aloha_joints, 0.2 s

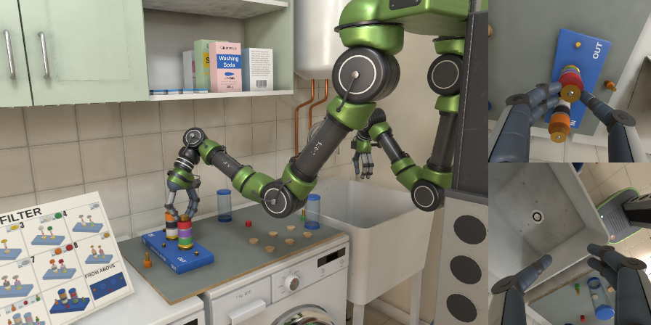R joints 7 1 137 -14 -99 -165, 444 -294 190, 0 -1 -100, -87 49 0, 52, tips 0 -35 145, 12 34 147, -12 34 146. L joints 16 28 90 -41 -106 -115, 584 438 152, 0 0 -100, -12 99 0, 27, tips 0 23 146, 12 -20 147, -12 -23 147. Torso joints 671. Base. Camera -408 932 546, 78 -59 -21, -60 -80 -3
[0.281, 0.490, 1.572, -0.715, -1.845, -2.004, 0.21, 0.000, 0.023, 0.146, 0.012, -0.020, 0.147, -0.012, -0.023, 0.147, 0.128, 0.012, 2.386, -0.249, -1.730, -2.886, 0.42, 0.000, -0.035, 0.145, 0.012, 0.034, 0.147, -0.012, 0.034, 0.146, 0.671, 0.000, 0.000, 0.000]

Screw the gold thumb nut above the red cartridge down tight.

[0.279, 0.506, 1.545, -0.741, -1.902, -1.922, 0.19, 0.000, 0.022, 0.146, 0.012, -0.019, 0.147, -0.012, -0.018, 0.147, 0.128, 0.011, 2.388, -0.249, -1.731, -2.886, 0.42, 0.000, -0.035, 0.145, 0.012, 0.035, 0.147, -0.012, 0.035, 0.146, 0.670, 0.000, 0.000, 0.000]
